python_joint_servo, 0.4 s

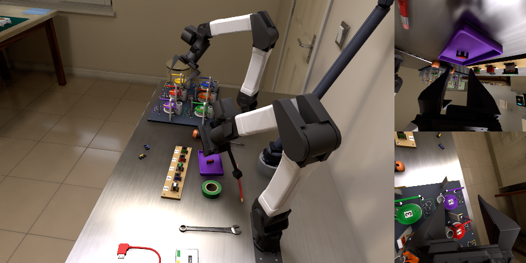R joints -31 -7 116 53 47 66, 370 -318 995, 55 46 -70, 82 -14 55, 75. L joints 62 -10 140 6 91 0, 219 1 866, 33 -61 -72, 88 47 1, 41. Camera 261 778 1511, 1 -81 -58, -100 -5 6
right.servo_j([-0.544, -0.124, 2.027, 0.920, 0.825, 1.144])
right.gripper.move(0.075)
left.servo_j([1.090, -0.171, 2.442, 0.106, 1.587, 0.003])
left.gripper.move(0.041)

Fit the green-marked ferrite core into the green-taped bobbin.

left.servo_j([1.063, -0.172, 2.376, 0.202, 1.694, 0.143])
left.gripper.move(0.044)
